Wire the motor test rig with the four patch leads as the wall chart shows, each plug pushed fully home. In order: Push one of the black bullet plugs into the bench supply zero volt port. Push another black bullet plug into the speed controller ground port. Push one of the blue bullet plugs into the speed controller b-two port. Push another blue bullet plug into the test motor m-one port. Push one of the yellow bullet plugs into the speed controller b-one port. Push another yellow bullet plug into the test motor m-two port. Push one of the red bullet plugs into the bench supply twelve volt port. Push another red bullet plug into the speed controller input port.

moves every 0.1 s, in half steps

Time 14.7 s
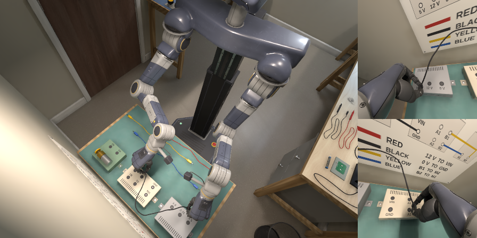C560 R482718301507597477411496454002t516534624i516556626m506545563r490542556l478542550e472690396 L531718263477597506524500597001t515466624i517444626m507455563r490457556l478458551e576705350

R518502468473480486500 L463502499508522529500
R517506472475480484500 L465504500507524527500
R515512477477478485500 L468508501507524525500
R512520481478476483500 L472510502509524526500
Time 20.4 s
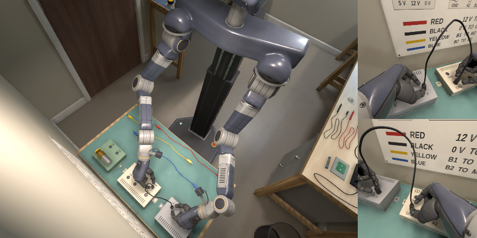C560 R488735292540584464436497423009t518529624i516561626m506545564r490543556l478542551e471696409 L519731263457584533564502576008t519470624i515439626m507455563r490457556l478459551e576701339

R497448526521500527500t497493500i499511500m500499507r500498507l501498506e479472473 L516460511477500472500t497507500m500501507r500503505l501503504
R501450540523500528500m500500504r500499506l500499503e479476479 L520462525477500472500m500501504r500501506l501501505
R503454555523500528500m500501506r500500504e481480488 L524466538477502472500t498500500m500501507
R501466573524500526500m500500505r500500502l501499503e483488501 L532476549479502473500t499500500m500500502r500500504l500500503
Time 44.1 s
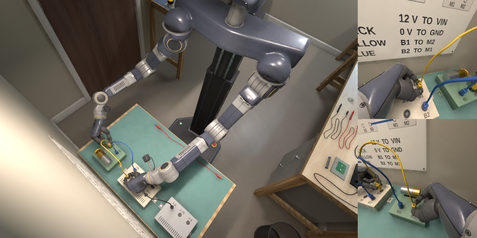C560 R430735340549575456435497424002t515533624i516556626m507544567r490542560l479541554e473700442 L462736299448574542564502577000t516463624i516440626m507456567r490458560l478460554e565700348

R502506501 L502506501
R504504501 L504504501t499495499
Rt501506498i501493497m500500501 Lt499494498i501507498
Rt501507498i501492497m499500500 Lt499493498i501508498
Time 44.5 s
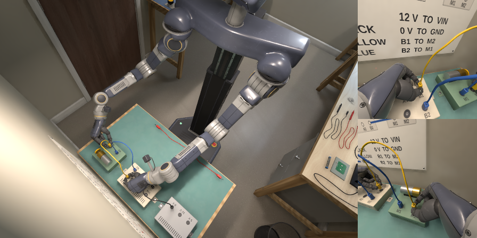C560 R430736340549575455435497424002t516533624i517556626m507544567r490542560l479541554e473700441 L462736299448574541564503577000t516463624i516440626m507456567r490458560l478460554e565700348

Rt501508498i501492497m500500499r500500499l500500499 Lt499491497i501509497m500500499r500500499l500499499
Rm500501498r500501498l500500498 Lt499492498m500500498r500500498
R502502501t501514496i502487495 L503504503t500486496i503514495
R502506501t502521492i504479491 L503508503t501479492i504521492
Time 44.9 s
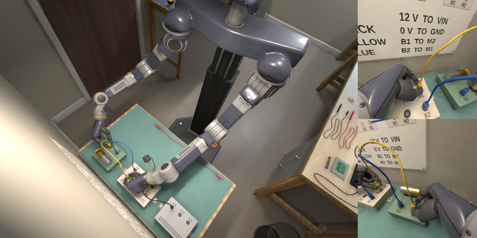C560 R430736340549575455435497424002t516533624i516555626m506545565r490542558l478541553e473700441 L462737299447574541564503577000t515463625i516441625m507456565r490458558l478459553e565700348

R504510501t502526490i504475488m500500499r500500499 L503512503t502474489i505525489m500499499r499499499l501500499
R504514499i505475488m500500498r500500499l500501499 L501516502m500499498r499499498
R504516499r500501498 L502516501i503526488l500499498
R504520501 L504522501i505525489
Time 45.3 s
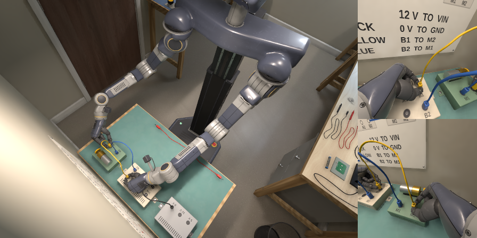C560 R430738340549575455435496424001t517535624i516555626m507545564r490543557l478542552e473700441 L462738299447574541564503577000t516462624i516441625m507455564r490457557l478459552e565699348

R504524499 L503526503
R504526499 L501528502
R504522499 L503530503
hold
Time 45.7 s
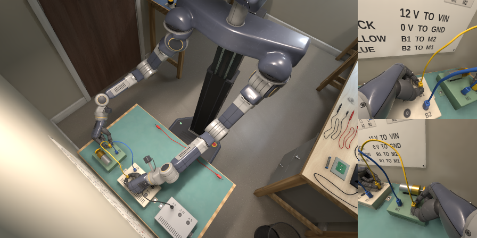C560 R430739340549574454435496424000t518535624i516555626m507545564r490543556l478542551e474701440 L462739299446574541564504577000t518462625i516442625m507455563r490457556l478458551e565699348

hold
hold
hold
hold
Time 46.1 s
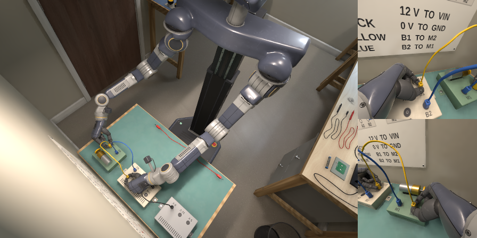C560 R430739340549574454435496424000t518535624i516555626m507545564r490543556l478542551e474701440 L462740299446574541564504577000t519462625i516442625m507455563r490457556l478458551e565699348

hold
R504510499t500521491i504476489m500500499 L501512504t500476490i504522491
R504502499t500510497i502489496 L501504502t500489497i502510497
R503498503505498504500t500499500i500501500m500500501 L503498503498502493500t500501500i500499500
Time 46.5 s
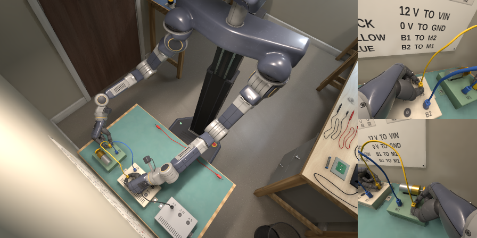C560 R430739340549575455435497424002t518534624i517556626m507545563r490543556l478542551e473701441 L462739299448575541564503577000t519463625i516442625m507455563r490457556l478458551e565699348

R501490504509498511500t500499500i499502500m500500501 L506490500493502490500t500502500i499498500
R495474509517500520500t500497500i499503500 L513474498485500481500t500502500i499497500
R494454515522502525500t500497500i499503500e478480519 L520456495478498475500t500503500i499497500
R510444522523500528500t499491500i499511500m500499503r500499502l500499501 L532444505475498472500t499510499i500491500m500500502r500502502l500501501
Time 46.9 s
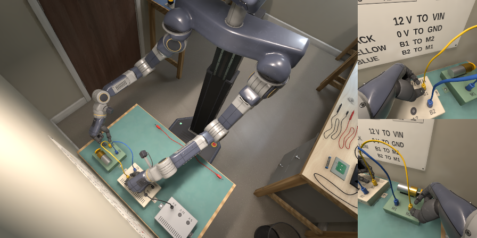C560 R428733343536587466436497423007t518531624i516559626m507545564r490543556l478542551e471699443 L465733298460586531564502577005t519467625i515438625m507455563r490457556l478458551e565700348

R529444527525500528500t498490500i499513499m500499505r500498506l501498505 L547442518477500470500t498512499i500490500m500501506r500501504l501502505
R547450532524500526500t498493500m500501505r500499504l500499503 L568450530479500471500t497510499m500501504r501503505l500501503
R562460539520500523500m500501504r500498506l501499505 L585460537480500475500m499500506r500501506l501502505
R571474544519500522500m500501503r500499505l501499504e537516521 L594472540483500478500m499500506l501501504
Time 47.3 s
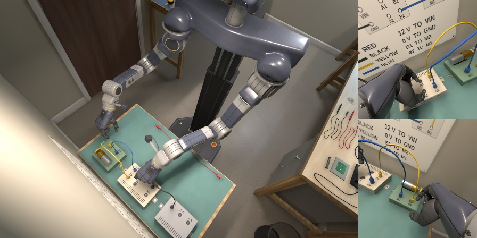C560 R438724352518597481436497423021t516522624i515571625m507545570r490541562l478540556e475699449 L481723304478596515564502577020t516478624i515429625m506456570r490460562l478460556e571704353

R572484544517498520500t499500500r500498503 L599484538485500479500r500499503
R573492542516498515500m500500502r500500502l500500502 L603492532487500480500t499500500r500500502
R572496538516500515500r500500501l500500501 L604498528487500481500m500500501r500500502l500500502
R573500536516500515500e550514515 L605502527487502481500
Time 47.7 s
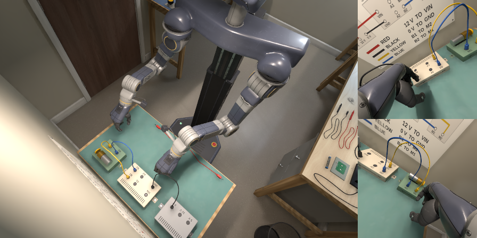C560 R453722361505600493436497423021t515522624i515572625m507545572r490540565l478539559e487704452 L504722310491600504563502577021t515478624i516428625m506456574r490460565l479461559e583709360

R573500536514498515500m499499501r500500501e520498531 L605502527489502480500l500500501
R572500538514498515500e483478545 L605502527489500482500
R572502540516500515500m500499501e455466541 L605504527487500481500
R570506537516500515500m500499501e442462527 L605504527487500481500
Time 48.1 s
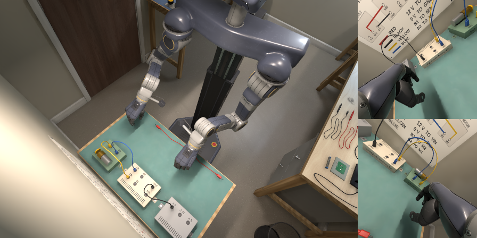C560 R468722369492600503436498423021t515522624i515572625m506544573r490540566l479539559e485700461 L527722315504600494563502578021t515478624i516428625m506456574r490460566l479461560e597712370

R570508537516498515500e436464506 L605508525487500480500
R571510535516498515500m500500501e437472481 L605512520487500480500
R568514530518500518500e446488455 L604516516487500480500
R564522523519500520500e477514437 L603522505485500479500
